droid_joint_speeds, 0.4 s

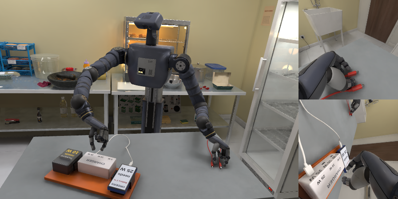R joints 77 8 -85 35 -57 50 69, 734 5 131, 54 18 -82, -31 95 1, 10, tips 15 29 124, 15 65 125, 7 44 74, -10 40 66, -21 39 59. L joints -8 28 13 104 -11 -73 109, 463 538 18, 57 8 -82, 13 -99 0, 14, tips 15 -26 124, 16 -66 126, 6 -43 75, -10 -40 67, -21 -39 60. Torso joints 771. Base. Camera 1413 431 666, -89 -27 -35, -31 95 6

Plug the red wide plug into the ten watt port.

[0.00, -0.01, 0.00, -0.02, 0.00, 0.01, -0.01, 0.89, 0.000, 0.000, 0.000, 0.000, 0.000, 0.000, 0.000, 0.000, 0.000, 0.000, 0.000, 0.000, 0.000, 0.000, 0.000, 0.01, -0.01, -0.01, -0.04, -0.01, 0.03, 0.01, 0.96, -0.002, -0.012, 0.000, 0.000, 0.019, 0.000, 0.000, 0.000, 0.000, 0.000, 0.000, 0.000, 0.000, 0.000, 0.000, 0.000, 0.000, 0.000, 0.000]
